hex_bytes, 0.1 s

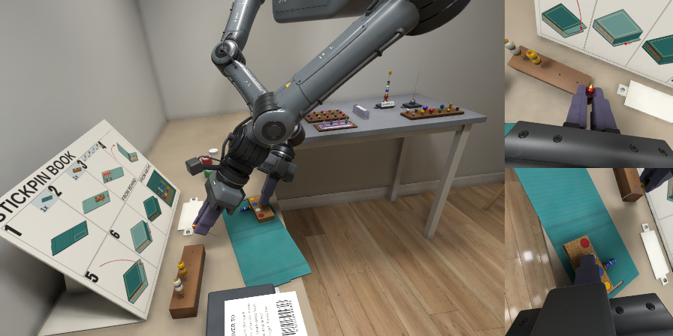R -3 417 568, -44 70 -56, -86 -50 4, 0. L -144 375 433, -58 79 -18, -30 0 95, 12. Base. Camera 453, -4 48 87, 100 8 0

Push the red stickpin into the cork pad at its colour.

800800800800800800FFF77A88F82581B5D680BFEF800800800
